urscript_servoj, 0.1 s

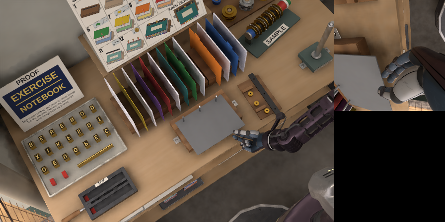R joints 63 60 -118 127 -15 -44 -90, 417 -128 49, 85 51 -9, -8 -4 -100, 14, tips 13 26 104, 20 53 106, 5 52 105, -9 34 53, -18 33 47. Torso joints 688. Base. Camera 140 264 1413, 34 -18 -92, -64 -76 -9
servoj([1.1035, 1.0453, -2.0675, 2.2096, -0.2560, -0.7627, -1.5729])
rq_move(210)
set_thumb([0.013, 0.026, 0.104])
set_index([0.020, 0.053, 0.106])
set_middle([0.005, 0.052, 0.105])
set_ring([-0.009, 0.034, 0.053])
set_little([-0.018, 0.033, 0.047])
set_torso([0.688])
set_base([0.000, 0.000, 0.0000])

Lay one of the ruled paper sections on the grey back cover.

servoj([1.1217, 1.0806, -2.0762, 2.2854, -0.2380, -0.7980, -1.6023])
set_middle([0.005, 0.053, 0.105])
set_ring([-0.009, 0.034, 0.056])
set_little([-0.018, 0.033, 0.048])
set_base([0.000, 0.000, 0.0002])
